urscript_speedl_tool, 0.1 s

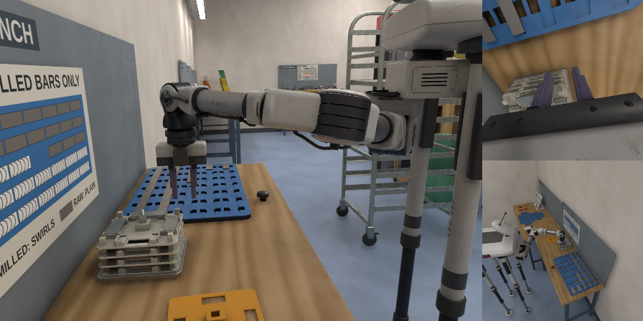R -142 271 781, -1 100 -1, 100 1 8, 32. Base. Camera 377, -1 24 97, 100 3 0

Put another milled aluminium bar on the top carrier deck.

speedl(in_tool([0.226, 0.044, 0.014, 0.00, 0.00, 0.00]), a=5)
rq_move(180)
set_base([0.000, 0.000, 0.00])
